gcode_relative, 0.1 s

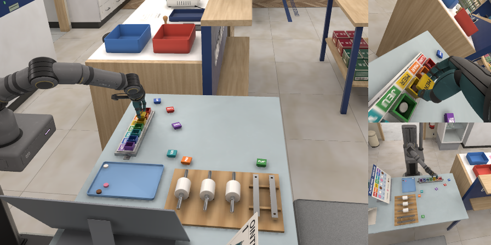R 513 279 906, 0 0 -100, -1 100 0, 28, tips 12 19 104, 17 60 105, 3 60 105. Base. Camera 939 -1057 1682, -15 84 -51, 99 15 -5

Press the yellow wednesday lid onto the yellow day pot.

G91 G1 X0.0 Y0.0 Z0.0 A0.0 B0.0 C0.0 S13.2
